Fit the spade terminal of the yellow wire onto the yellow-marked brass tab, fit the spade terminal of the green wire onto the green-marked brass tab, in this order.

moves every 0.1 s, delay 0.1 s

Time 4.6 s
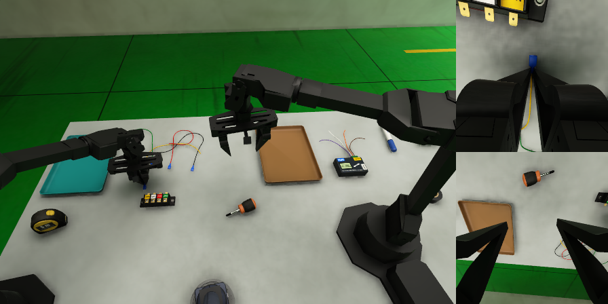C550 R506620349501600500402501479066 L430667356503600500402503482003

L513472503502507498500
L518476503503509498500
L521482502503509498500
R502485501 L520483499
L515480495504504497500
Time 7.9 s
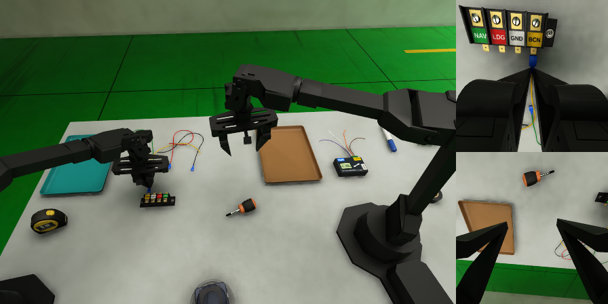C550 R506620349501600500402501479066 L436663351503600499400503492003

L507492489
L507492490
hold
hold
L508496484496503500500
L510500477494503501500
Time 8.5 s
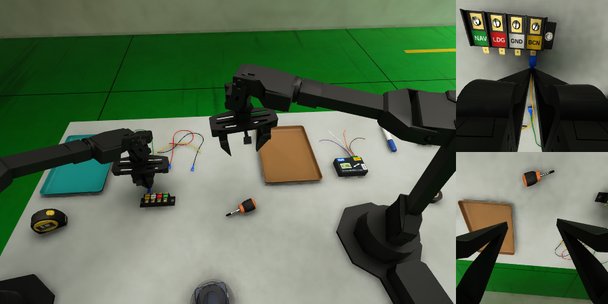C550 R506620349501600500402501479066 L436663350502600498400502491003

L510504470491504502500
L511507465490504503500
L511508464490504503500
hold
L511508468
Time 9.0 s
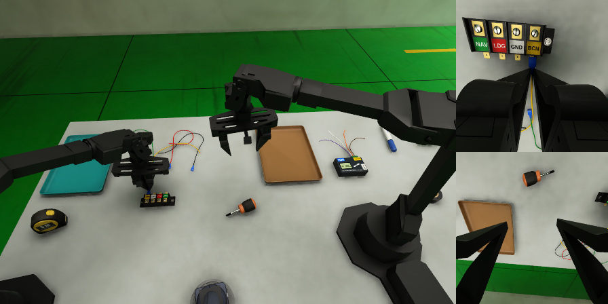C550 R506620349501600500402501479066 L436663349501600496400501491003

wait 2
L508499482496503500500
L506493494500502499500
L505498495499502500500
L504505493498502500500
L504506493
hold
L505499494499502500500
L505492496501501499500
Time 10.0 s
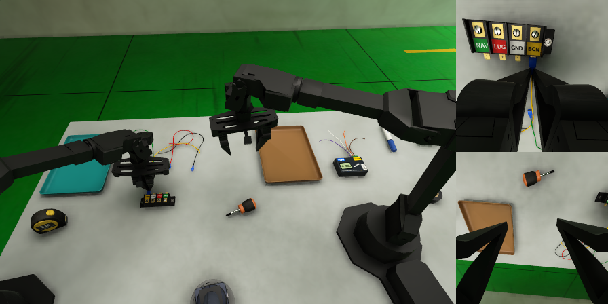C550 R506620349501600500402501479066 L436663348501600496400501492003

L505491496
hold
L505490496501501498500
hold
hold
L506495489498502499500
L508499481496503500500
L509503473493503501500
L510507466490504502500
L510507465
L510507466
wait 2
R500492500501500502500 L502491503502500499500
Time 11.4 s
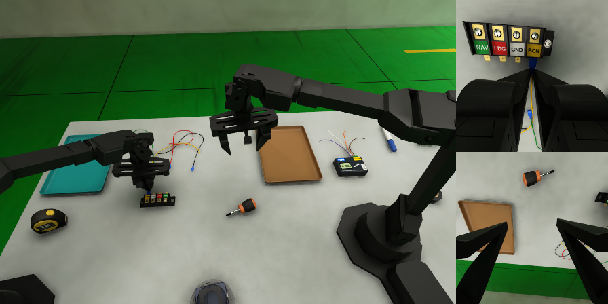C550 R506620349501600500402501479066 L436663348500600496400500492003

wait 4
L502488505503500498500
L502485508504499497500
L501482510505499497500
L501480513506499496500
L501479513
hold
hold
L502481509505499497500
L504482506504500497512
L504482505
hold
hold
L504481504
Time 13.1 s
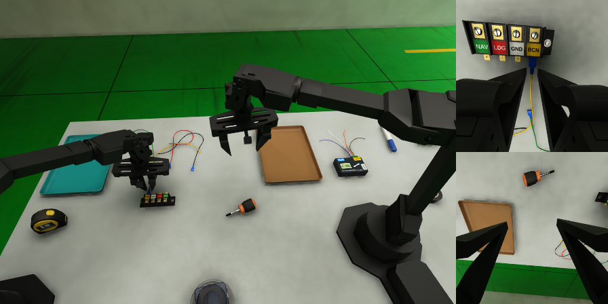C550 R506620349501600500402501479066 L436663348501600496400500492015

L505472506505500496500
L505462509
L502461518505498496500
L499465528503496497500
L494472543503492497500
L491481555503489497500
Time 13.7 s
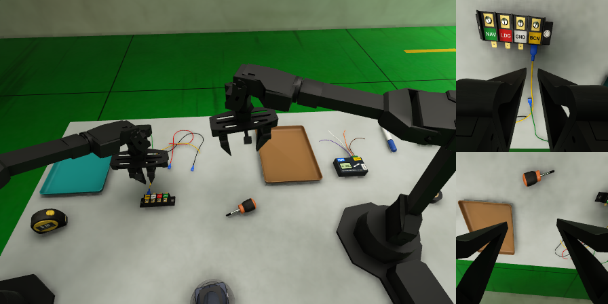C550 R506620349501600500402501479066 L436656353502600497401502490015

L489492559503488498500
L490495557503488498500
L492495549503490498500
L494494541502492498500
L496494531502494498500
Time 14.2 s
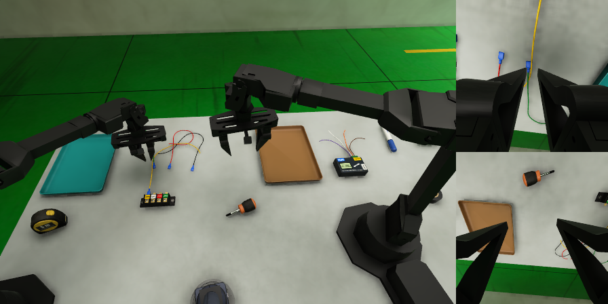C550 R506620349501600500402501479066 L432654372504600500403504476015

L498494523
L499494514502497499500
hold
hold
hold
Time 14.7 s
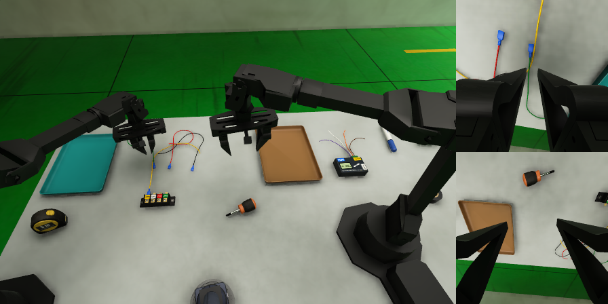C550 R506620349501600500402501479066 L431654378505600501404505472015

L503500502501502500494
L504507499500505500500
L506515498500508500500
L507519497500510500500
L506521496500508500500
L505518497501506500500
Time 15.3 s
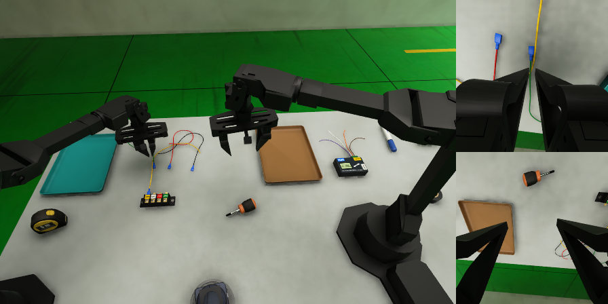C550 R506620349501600500402501479066 L432660378504600499402504480008

L504513498
L503508499
L502504500
hold
hold
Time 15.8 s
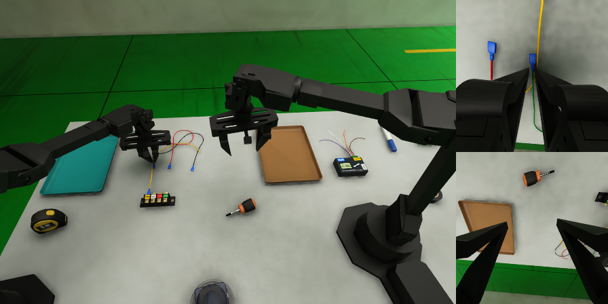C550 R506620349501600500402501479066 L433665377504600500402504483008

hold
L501500500
L501502500
L502503501
L502504501
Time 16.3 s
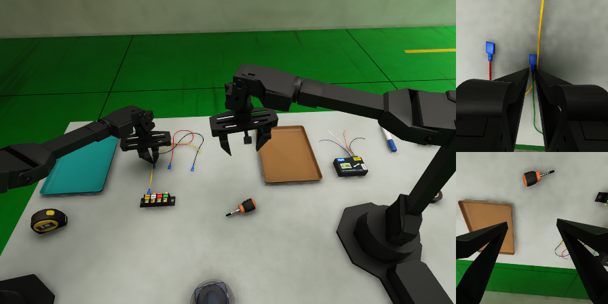C550 R506620349501600500402501479066 L433666377504600500402504483008

L502504501
L501503501
L501504500
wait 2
L501503500500501500503
L501503500500500500503
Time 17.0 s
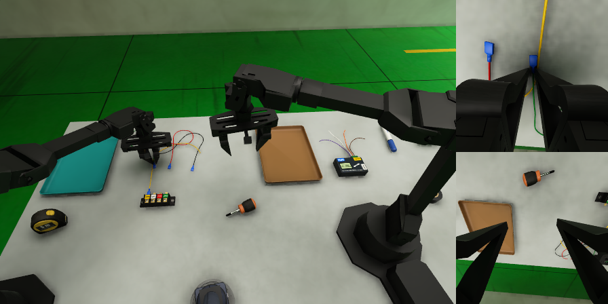C550 R506620349501600500402501479066 L433667377504600500402504483009

L500503500500500500497
hold
hold
hold
hold
hold
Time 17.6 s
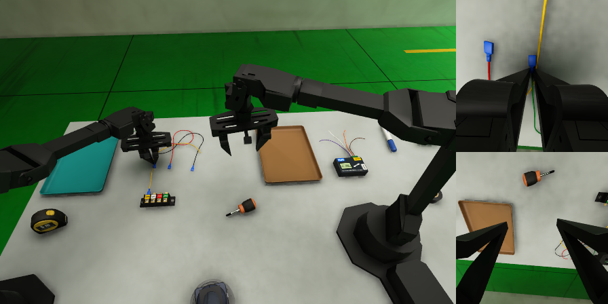C550 R506620349501600500402501479066 L433667377504600500402504483005

hold
hold
L501503499500500500495
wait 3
L502500499
L506482499503500498500
L512463498505501497500
L519455488505502497500
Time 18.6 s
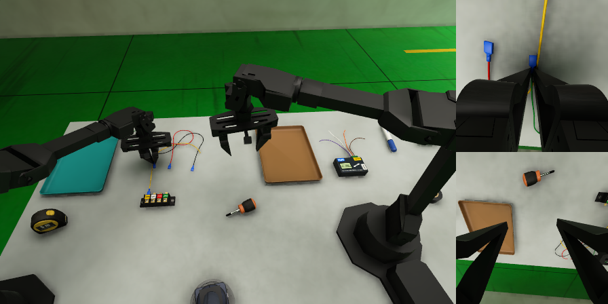C550 R506620349501600500402501479066 L433666377504600500402504482003

L526453479505504497500
L529458471505505497500
L529468467504506497500
L527475467504506497500
L526477470504505497500
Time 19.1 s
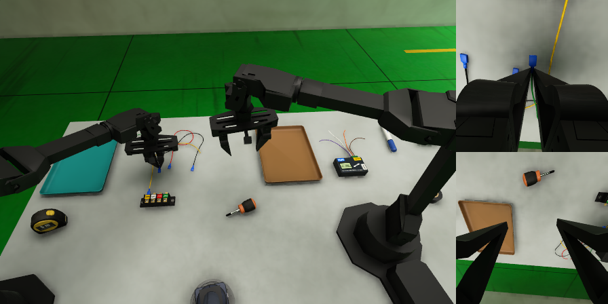C550 R506620349501600500402501479066 L443661366504600500401504489003

L523479475504504497500
L521480479
L516480483
L512480486
L508479490
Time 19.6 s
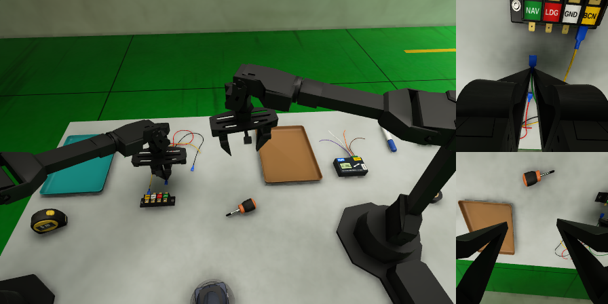C550 R506620349501600500402501479066 L449662357503600499400503492003

L505479494
L504478498
hold
hold
L504478502
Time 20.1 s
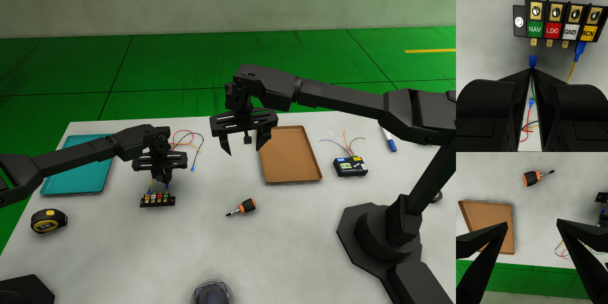C550 R506620349501600500402501479066 L449662354503600499400503492003

L504482502504500497500
L504486502503500498500
L504487503
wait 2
L504483502504500497500
L504479501
L504479500
L504479499
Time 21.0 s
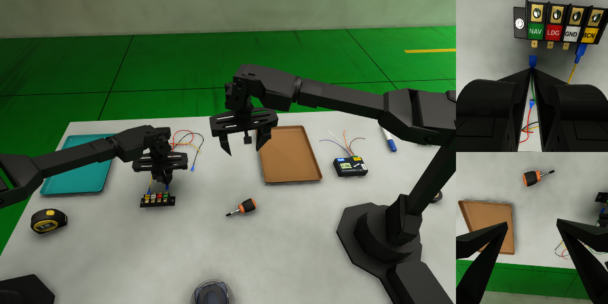C550 R506620349501600500402501479066 L450662353503600499400503492003

hold
L504479500
hold
L504479502
L504482503504501497500
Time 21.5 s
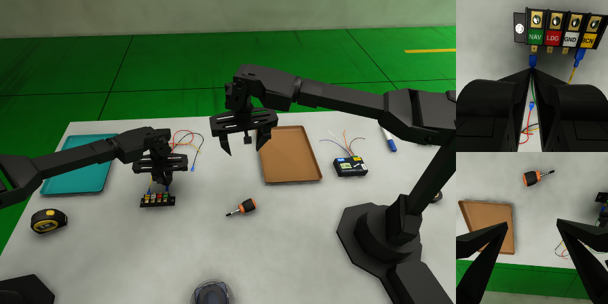C550 R506620349501600500402501479066 L450663352503600499400503493003

L504485503
L504486503503501497500
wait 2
L501484503503500498500
L500483504
L500482504
hold
L500484504
L501485504502500498500
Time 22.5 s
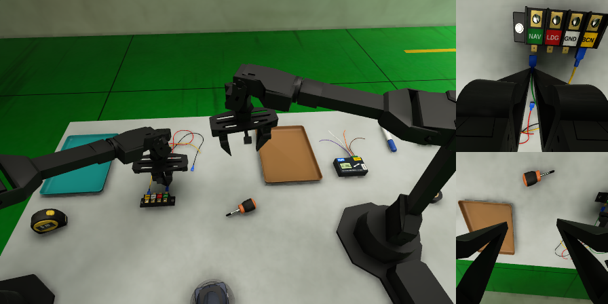C550 R506620349501600500402501479066 L450663352503600499400503493003

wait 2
L502486504
hold
L503486504
L503486502502500498500
L504486499
L504486498501500499500
L505487497
L506488492500500499500
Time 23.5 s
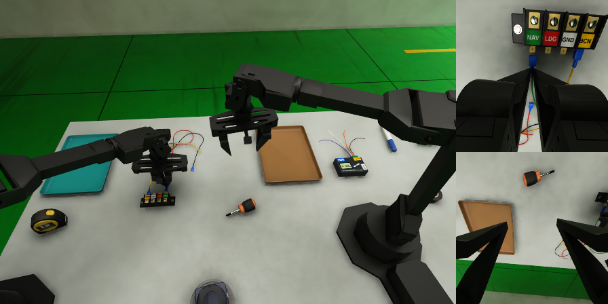C550 R506620349501600500402501479066 L449663352502600499400502493003

L508490489499501499500
L508491488
hold
L508491489499502499500
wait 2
L510494482497503500500
L511497475495503501500
L513500468493504502500
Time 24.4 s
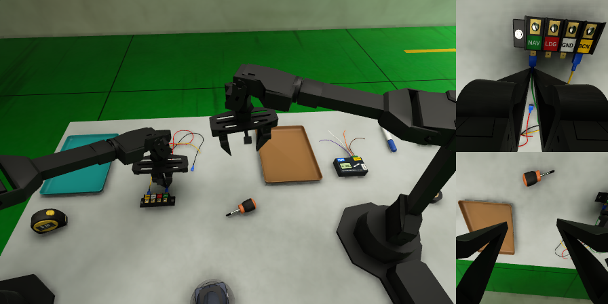C550 R506620349501600500402501479066 L450663351502600498400501492003

L514502463491505502500
L515503462491505502500
hold
hold
hold
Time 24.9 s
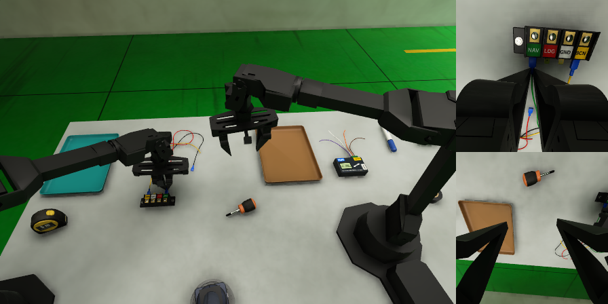C550 R506620349501600500402501479066 L450663349500600496400500492003

hold
L511498479495503500500
L508492491498502499500
L504488502502501498500
L501484511504500497500
L500483513505500497500
L500483514
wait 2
L501484509504500497500
L502485505503500498512
L502485504
hold
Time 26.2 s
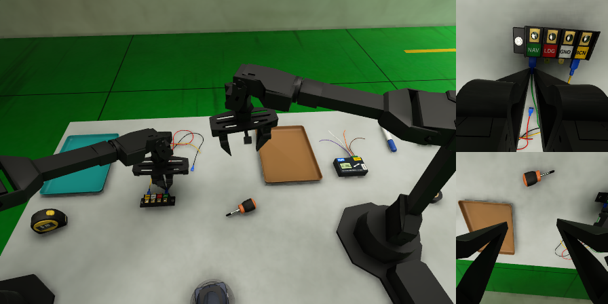C550 R506620349501600500402501479066 L450663349500600496400499493014

hold
L503484504
L504475505503500497500
L505463507504500496500
L505450509505500495500
L504440510505500495525
L502432510
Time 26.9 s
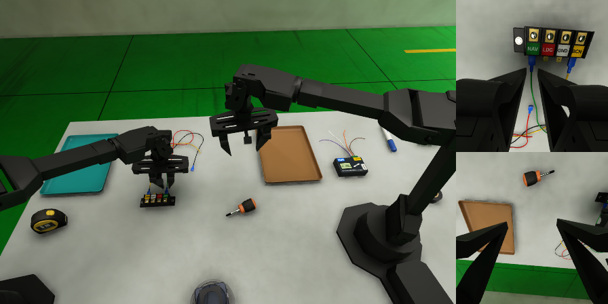C550 R506620349501600500402501479066 L450660349499600495400499493015

L501431509
L500435508
L501441507505501496500
L501449506
L501457505
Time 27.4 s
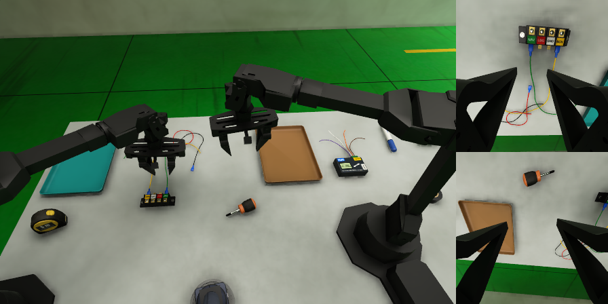C550 R506620349501600500402501479066 L449644351500600496400500493040

hold
hold
hold
hold
hold
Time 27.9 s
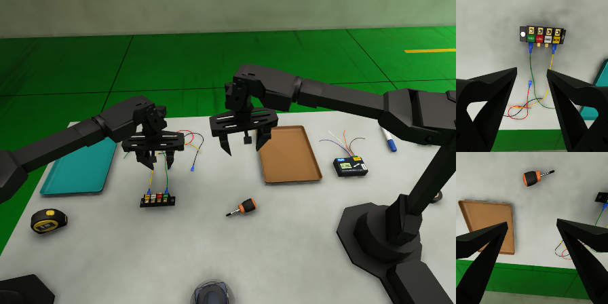C550 R506620349501600500402501479066 L449640352500600496400500494040

L501474503
hold
hold
hold
hold
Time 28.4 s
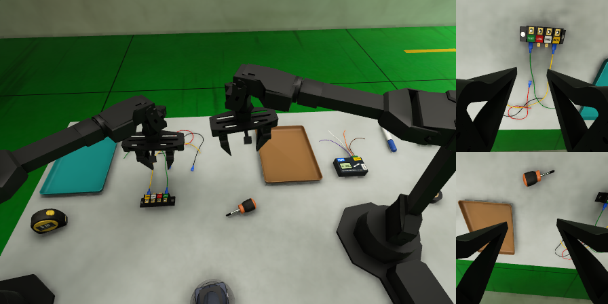C550 R506620349501600500402501479066 L449640352500600496400500494040

hold
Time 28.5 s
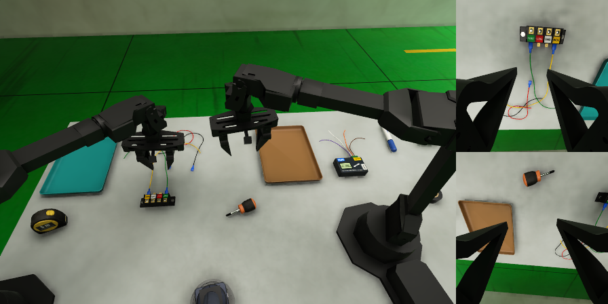C550 R506620349501600500402501479066 L449640352500600496400500494040

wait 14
L501475503
done
